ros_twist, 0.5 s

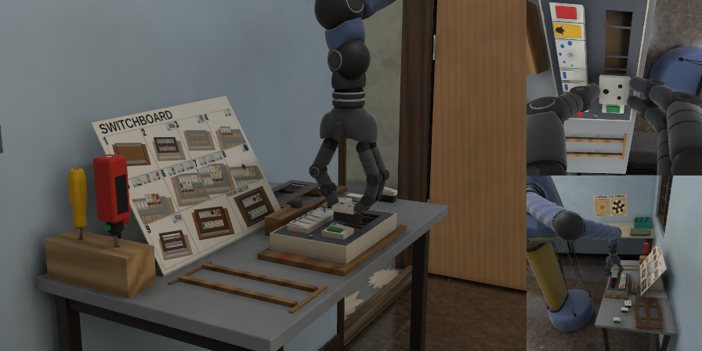R 611 -241 103, -1 1 -100, -100 8 1, 40, tips 0 -32 176, 15 31 178, -15 31 178. Camera 137 995 467, 46 -86 -23, -88 -47 -2

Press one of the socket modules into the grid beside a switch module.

twist: {linear: {x: -0.003, y: 0.001, z: -0.032}, angular: {x: 0.00, y: 0.00, z: 0.00}}
gripper: {position: 0.026}
thumb: {thumb_x: 0.000, thumb_y: 0.000, thumb_z: 0.000}
index: {index_x: 0.000, index_y: 0.000, index_z: 0.000}
middle: {middle_x: 0.000, middle_y: 0.000, middle_z: 0.000}
